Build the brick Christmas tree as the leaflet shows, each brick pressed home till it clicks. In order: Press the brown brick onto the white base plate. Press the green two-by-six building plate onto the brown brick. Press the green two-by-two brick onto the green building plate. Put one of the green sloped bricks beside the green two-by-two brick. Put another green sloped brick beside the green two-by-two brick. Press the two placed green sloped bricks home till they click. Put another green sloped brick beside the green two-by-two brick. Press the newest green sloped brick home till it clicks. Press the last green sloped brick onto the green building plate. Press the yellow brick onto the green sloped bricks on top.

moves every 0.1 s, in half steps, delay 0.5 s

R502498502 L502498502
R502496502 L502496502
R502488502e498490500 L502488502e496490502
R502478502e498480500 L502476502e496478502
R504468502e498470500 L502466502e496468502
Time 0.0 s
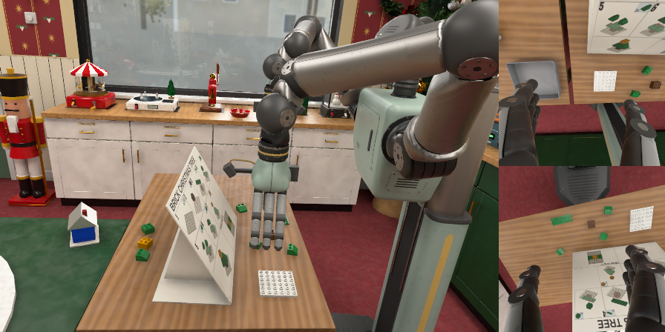C521 R521578504500600500494500400126t500425645i523574647m500574647r477574647e553493572 L516591409499600500506500600126t500576645i523426647m500426647r477426647e578496371

R504460502e498464500 L504460502e498462502
R502452502e502456498 L504450502e500456504
R502450502e502456498 L502450502e500456504
R502452502e500458498 L502452502e498458504
R502456502e498460498 L502456502e496458502
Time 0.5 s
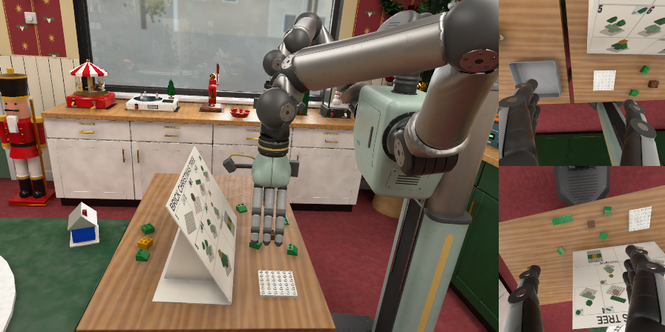C521 R521575504500600500494500400126t500425645i523574647m500574647r477574647e553490572 L516588409500600500506500600126t500576645i523426647m500426647r477426647e578494371

R504460502e498460500 L502456502e496458502
R504460502e498460500 L502458502e496458502
R502460502e498462500 L504460502e496460502
R502458502e498462498 L504458502e496460502
R504460502e498460498 L502458502e496460502
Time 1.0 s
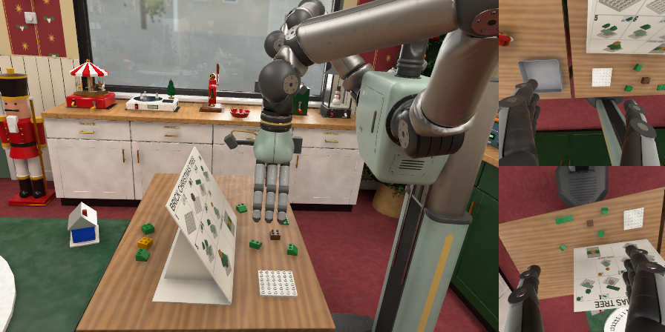C521 R521562504500600500494500400126t500425645i523574647m500574647r477574647e554479572 L516575409499600500506500600126t500576645i523426647m500426647r477426647e579482372

R504460502e498460500 L502460502e494460502
R502460502e498462500 L502460502e496460502
R502460502e498462500 L502460502e496460502
R502460502e498462498 L502458502e496460502
R504458502e498462500 L504458502e498460502
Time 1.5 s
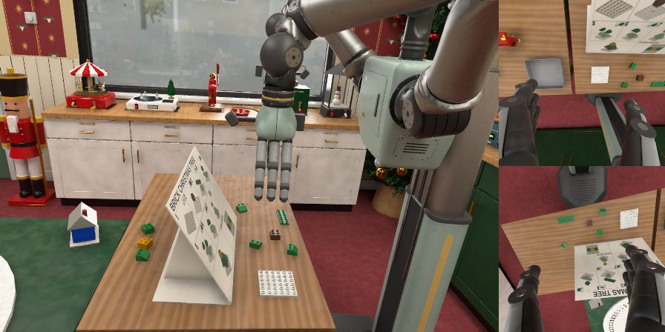C521 R521551504500600500494500400126t500425645i523574647m500574647r477574647e554468572 L516564409500600500506500600126t500576645i523426647m500426647r477426647e579471372

R504458502e498462500 L504458502e498460502
R502460502e498460500 L504460502e496460502
R502462502e498460498 L502460502e494460502
R502458502e498460500 L502458502e496458502
R504458502e498460500 L502456502e496458502
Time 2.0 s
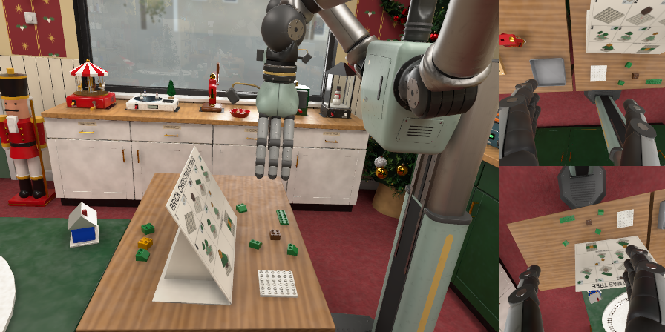C521 R521540504500600500494500400126t500425645i523574647m500574647r477574647e554457572 L516553409499600500506500600126t500576645i523426647m500426647r477426647e579460372

R504458502e498460500 L504456502e496458502
R504464504e496462500 L504464502e494462500
R502474504e494468500 L502474502e490468500
R502486502e494482500 L502484502e492480500
hold
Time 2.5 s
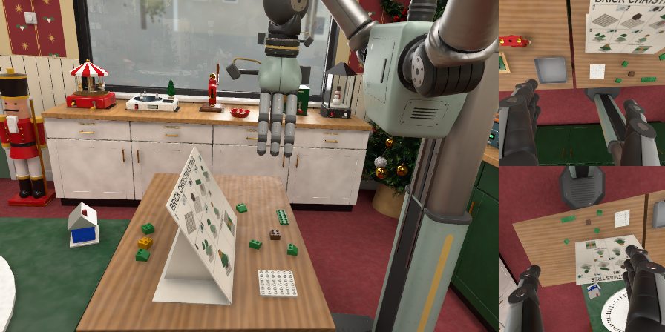C521 R521529504500600500494500400126t500425645i523574647m500574647r477574647e553446572 L516542409500600500506500600126t500576645i523426647m500426647r477426647e579449372

hold
hold
hold
hold
B502499499
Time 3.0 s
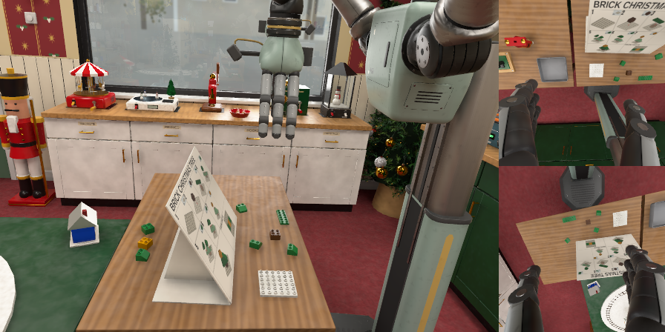C521 R521522504500600500494500400126t500425645i523574647m500574647r477574647e553437572 L516535409500600500506500600126t500576645i523426647m500426647r477426647e578440371

B508493495
R500498504 B517485489
B527476483
B536469478
B542463475
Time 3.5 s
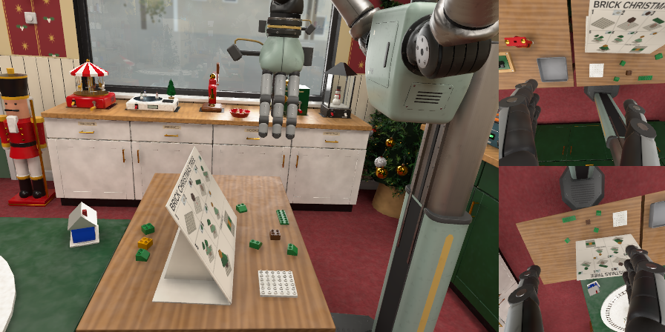C521 R521522504500600500494500400126t500425645i523574647m500574647r477574647e553437572 L516535409499600500506500600126t500576645i523426647m500426647r477426647e578440371

B546460472
B546459471
B544461472
B539466476
B533472480
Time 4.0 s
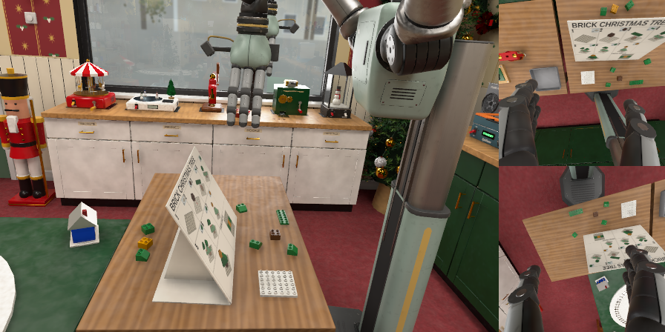C521 R510522523500600500488500401126t500425645i523574647m500574647r477574647e547437587 L499535428499600500512500599126t500576645i523426647m500426647r477426647e561440385

B525478484
B515487490
hold
hold
hold
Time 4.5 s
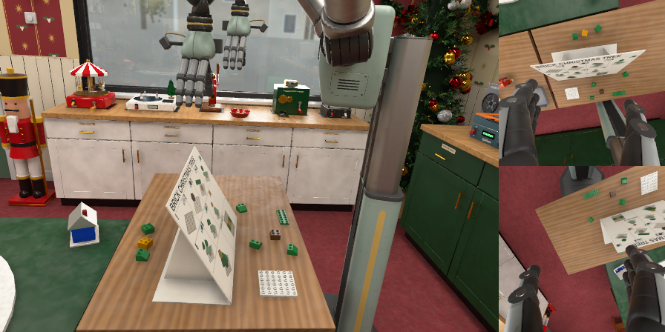C521 R492522557500600500478500402126t500425645i523574647m500574647r477574647e535437616 L471535465500600500522500598126t500576645i523426647m500426647r477426647e530440414

hold
hold
hold
hold
hold
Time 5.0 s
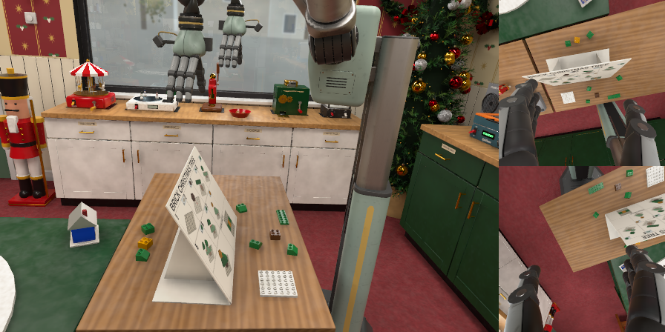C521 R489522565500600500476500403126t500425645i523574647m500574647r477574647e532437626 L466535472499600500524500597126t500576645i523426647m500426647r477426647e521440423

hold
hold
E504500
R501500504 E524501
E555503
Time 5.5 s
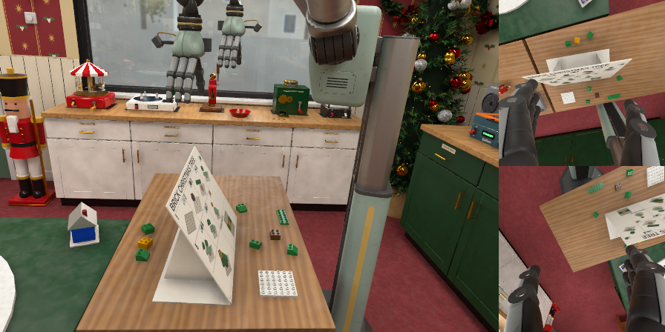C521 R488522565500600500476500403126t500425645i523574647m500574647r477574647e532437626 L465535473500600500524500597126t500576645i523426647m500426647r477426647e520440424

E584505
E598506
E591506
E565504
hold
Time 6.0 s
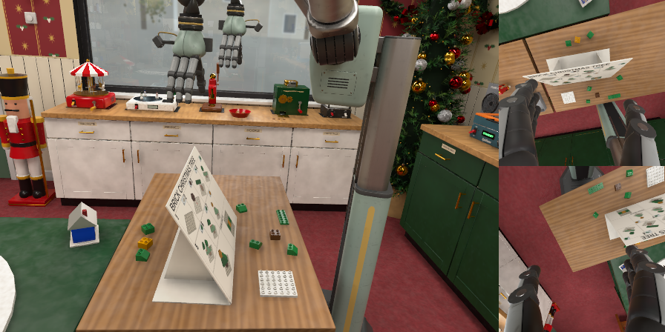C521 R489522564500600500476500403126t500425645i523574647m500574647r477574647e532437626 L466535472500600500524500597126t500576645i523426647m500426647r477426647e520440423

hold
hold
hold
hold
hold
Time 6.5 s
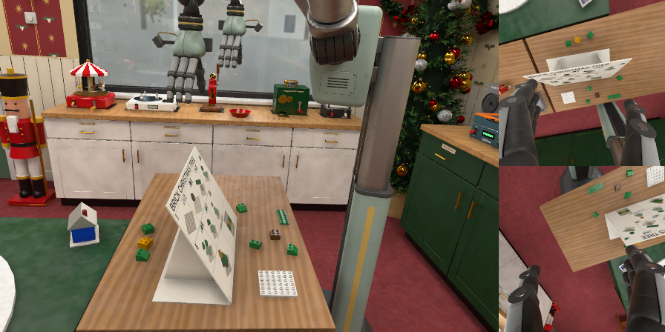C521 R489522564500600500476500403126t500425645i523574647m500574647r477574647e532437626 L466535472499600500524500597126t500576645i523426647m500426647r477426647e520440423

hold
Li500497499r500497499
Li500489495r500489495
Li500480489r500480489
Li500481489r500481489
Li500484489r500484489
Li500489491r500489491
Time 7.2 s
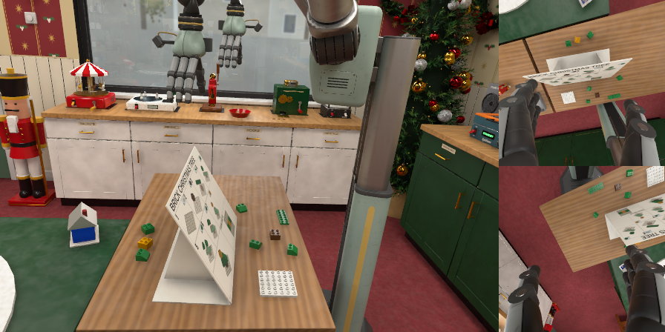C521 R489522564500600500476500403126t500425645i523574647m500574647r477574647e532437626 L466535472500600500524500597126t500576645i523426646m500426647r477426646e520440423

Li500493494r500493494
hold
Lt500499500m500501500
L502498494t500496500m500504500
L501500486t500493500m500508500
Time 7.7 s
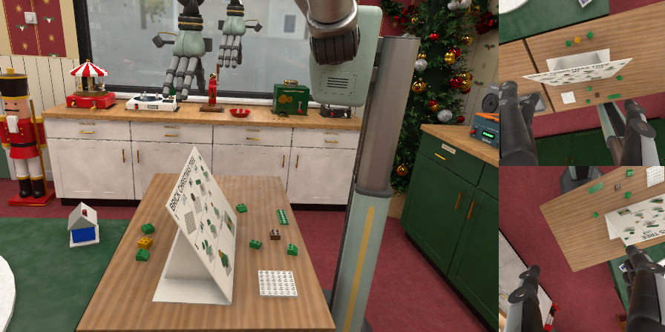C521 R489522564500600500476500403126t500425645i523574647m500574647r477574647e532437626 L466535472500600500524500597126t500576645i523403634m500426647r477403634e520440423

L503500488t500490500m500510500
Lt500489500m500510500
Lt500491500m500510500
Lt500492500m500510500
Lt500494500m500511500
Lt500494500m500511500
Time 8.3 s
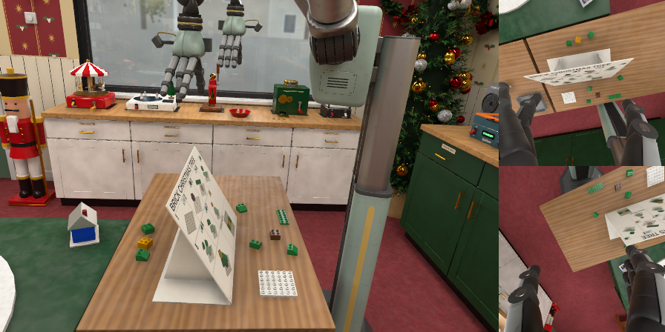C521 R489522565500600500476500403126t500425645i523574647m500574647r477574647e532437626 L466535471500600500524500597123t500572645i523398629m500431647r477398629e521441422

Lt500493499m500511497
L504496501t500493499m500511492
Lt500492499m500511488
Lt500492499m500510487
Lt500491495m500504493
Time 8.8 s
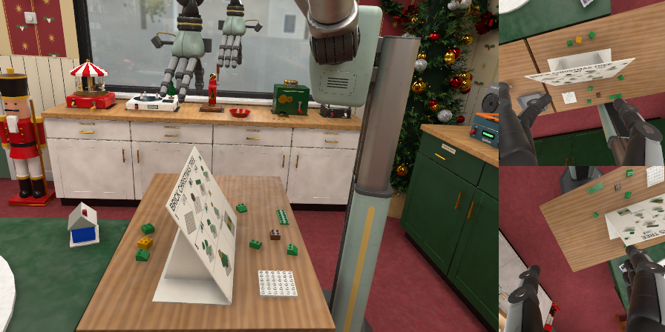C521 R489522565500600500476500403126t500425645i523574647m500574647r477574647e532437626 L466535470500600500524500597094t500559646i523398629m500447647r477398629e521441422

Lt500491492m500503495
Lt500491489m500501498
L504498501t500495493
Lt500496494
L504498500500498500500t500497495
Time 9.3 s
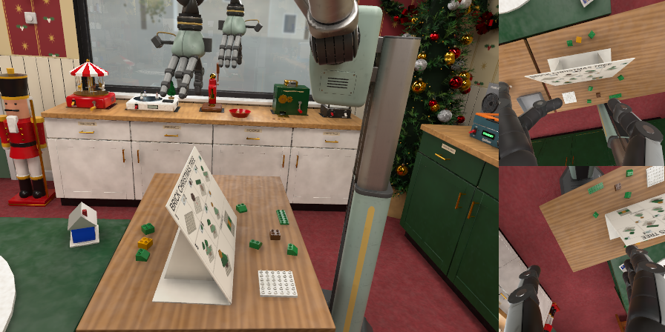C521 R489522564500600500476500403126t500425645i523574647m500574647r477574647e532437626 L466535470500600500524500597066t500549645i523398629m500466635r477398629e521441422

L503498493499496502500t500497495
L502500484499492504500t500499502i500501501m500503499r500501501
L501502475499486504500t500497503i500505504m500508498r500505504e510498495
L502502467499482504500t500499499i500499500m500499500r500499500e515498495
L503502458496478505500m500497501e519502490
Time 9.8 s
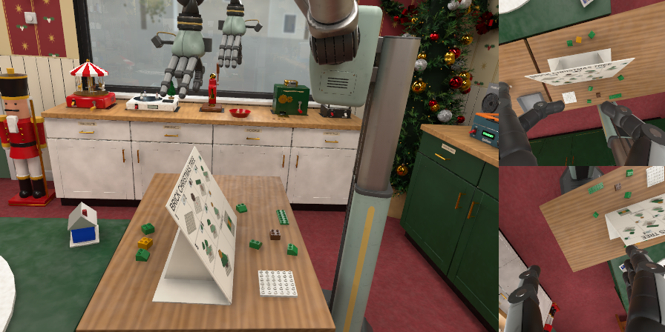C521 R489522564500600500476500403126t500425645i523574647m500574647r477574647e532437626 L466535470500600500524500597050t500536634i523398629m500468631r477398629e521441422

L504506452498474506500e523504485
L507508445498470506500t500501499e527506481
L509512439497466507500e530508479
L514516437497464507500e532510478
L517518434497462507500e536514475
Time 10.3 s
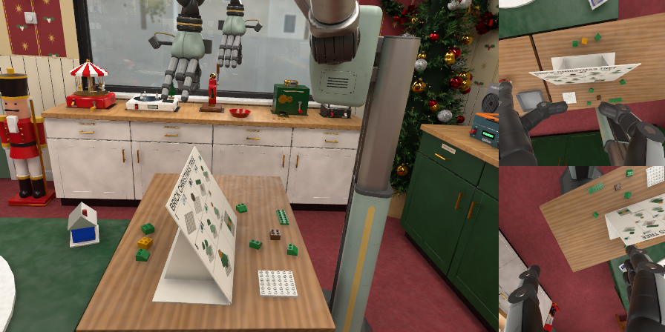C521 R489522564500600500476500403126t500425645i523574647m500574647r477574647e532437626 L465536464497600499514501599042t500533631i523400631m500473629r477400631e525441420

L523522432500460506500e538518474
L527528431500458506500e539522472
L532534435500456506500
L536540441500454504500
L538544446501456503500e535534471
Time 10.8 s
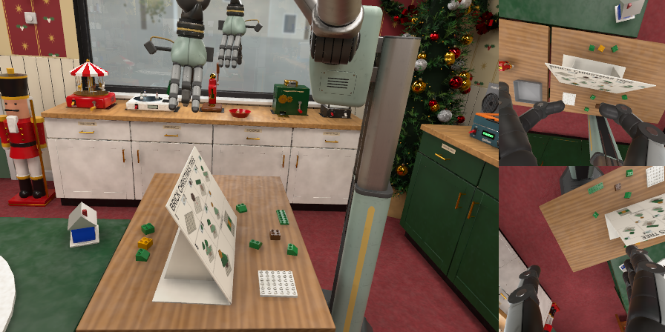C521 R489522564500600500476500403126t500425645i523574647m500574647r477574647e532437626 L467540446492600496481503598047t500533629i523397629m500468631r477397629e536445412

L542548454503456503500e535542471
L545554462503456503500e533546472
L548558470504458501500e530548473
L547562480504460500500e523550475
L545564490505462498500e518554475
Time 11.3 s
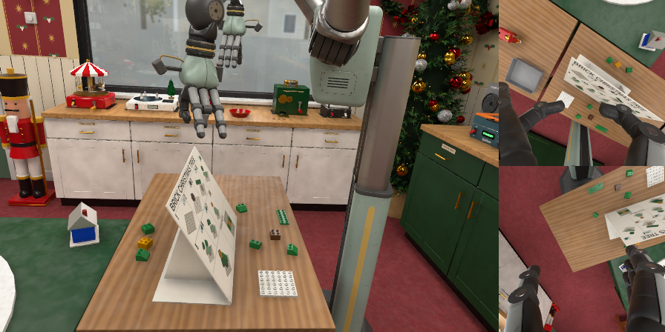C521 R489522564500600500476500403126t500425645i523574647m500574647r477574647e532437626 L474548430489599493446500584047t500533629i523397629m500468631r477397629e545451406

L544562498505464498500e515554478
L545562505505466498500e514552482
L542560512505470498500e513550484
L540558518505472498500e508556486
L536554523503474497500e503554486
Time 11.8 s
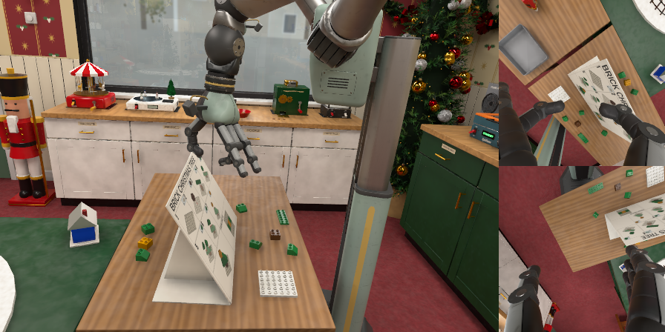C521 R489522564500600500476500403126t500425645i523574647m500574647r477574647e532437626 L485564419490599494417495556047t500533629i523397629m500468631r477397629e555463398

L533550526503476497500e498548488
L530546527503478497500e495544491
L528542528503482497500e491540494
L528536528501484496500e496536494
L524530527501486496500e491534496
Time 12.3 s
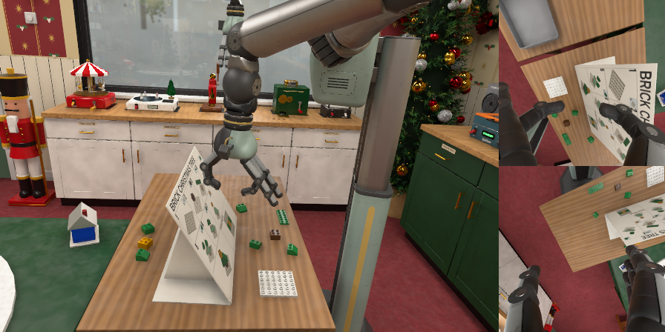C521 R489522565500600500476500403126t500425645i523574647m500574647r477574647e532437626 L496582421494600497404495527047t500533629i523397629m500468631r477397629e559477393

L521526523501488496500e491528496
L518522520501490498500e497524497
L516518519501492498500e494520498
L515514517501494498500e492516499
L512510513500494500500e494512500
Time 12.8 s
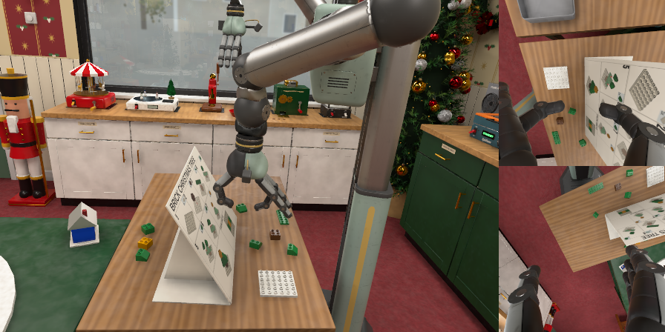C521 R489522564500600500476500403126t500425645i523574647m500574647r477574647e532437626 L505595429498600499400498506047t500533629i523397629m500468631r477397629e558490391

L509506510500496500500e498510499
L506502507
L503500503
hold
hold
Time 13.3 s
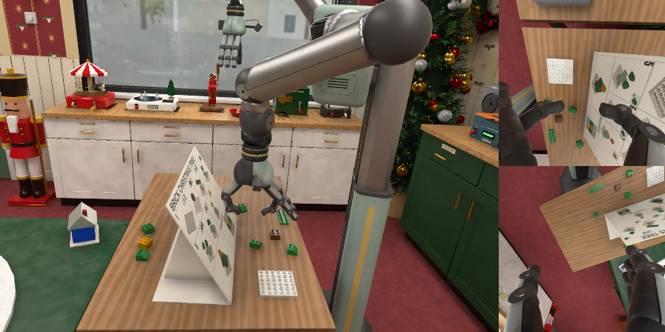C521 R489522564500600500476500403126t500425645i523574647m500574647r477574647e532437626 L508601433500600500400500499047t500533629i523397629m500468631r477397629e557495391

L497502514501498498500
L489510528500498494500
L487536551500500489500
L489560571501498487500
L507574586502498490500
